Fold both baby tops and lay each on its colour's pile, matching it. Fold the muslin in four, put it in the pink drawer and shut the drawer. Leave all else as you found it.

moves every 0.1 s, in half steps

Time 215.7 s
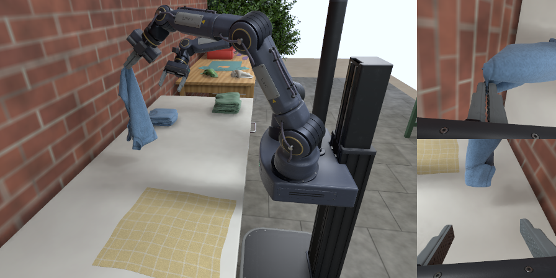C527 R450592566463568437408482534090e549540592 L424552503427567512566574489002e529521448

B500447500
B500453500
B500464500
B500475500
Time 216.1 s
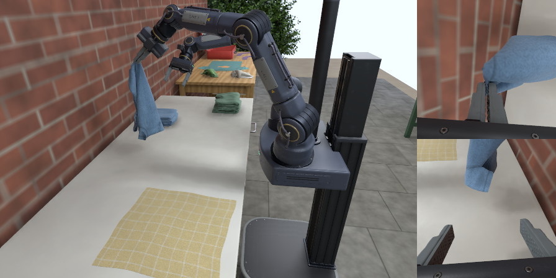C527 R454592586463568437408482534090e552540612 L427552523427567512566574489002e532521467

B500489500
hold
hold
hold
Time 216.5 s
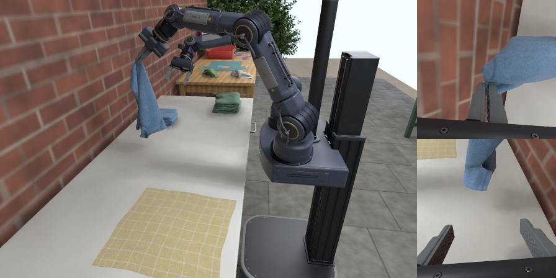C527 R454592588463568437408482534090e553540615 L427552524427567513566574489002e533521470

hold
hold
hold
hold
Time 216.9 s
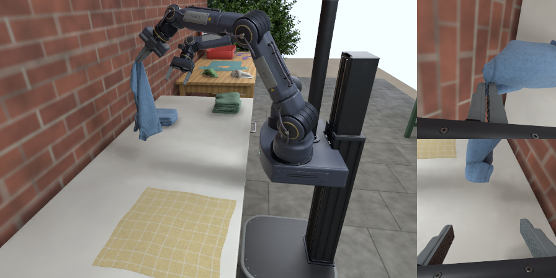C527 R454592589463568437408482534090e553540615 L427552525427567512566574489002e533521470

hold
hold
hold
hold
